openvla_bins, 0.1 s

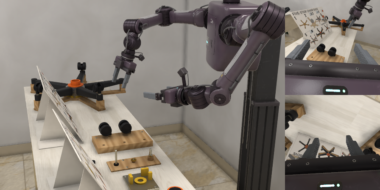R -115 -60 1929, -32 91 25, 66 40 -64, 66. L 61 -12 1506, -65 -9 76, 76 -19 62, 110. Base. Camera 735, 0 -95 -31

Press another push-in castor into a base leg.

127 132 119 124 132 128 152 128 128 128 128 128 128 255 128 128 128
